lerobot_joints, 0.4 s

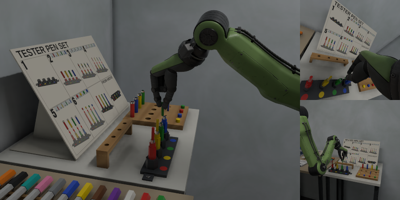R joints 0 19 127 -91 29, 456 -266 984, 5 -3 -100, 92 -40 5, 0, tips 15 39 125, 16 55 126, 6 45 66, -10 42 59. Torso joints 812. Camera 269 366 1208, 31 -90 -31, -94 -34 3
{"j1.pos": 0.3, "j2.pos": 18.9, "j3.pos": 126.8, "j4.pos": -91.2, "j5.pos": 29.3, "grip.pos": 0, "thumb_x.pos": 14.6, "thumb_y.pos": 39.0, "thumb_z.pos": 124.7, "index_x.pos": 16.1, "index_y.pos": 55.5, "index_z.pos": 125.8, "middle_x.pos": 6.2, "middle_y.pos": 44.7, "middle_z.pos": 65.6, "ring_x.pos": -9.9, "ring_y.pos": 42.2, "ring_z.pos": 58.9, "t1.pos": 811.8}

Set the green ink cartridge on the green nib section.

{"j1.pos": -0.5, "j2.pos": 18.4, "j3.pos": 126.4, "j4.pos": -89.5, "j5.pos": 28.8, "grip.pos": 0, "thumb_x.pos": 15.6, "thumb_y.pos": 45.6, "thumb_z.pos": 122.7, "index_x.pos": 17.0, "index_y.pos": 48.3, "index_z.pos": 123.5, "middle_x.pos": 6.2, "middle_y.pos": 43.5, "middle_z.pos": 67.9, "ring_x.pos": -9.9, "ring_y.pos": 41.4, "ring_z.pos": 59.7, "t1.pos": 811.8}
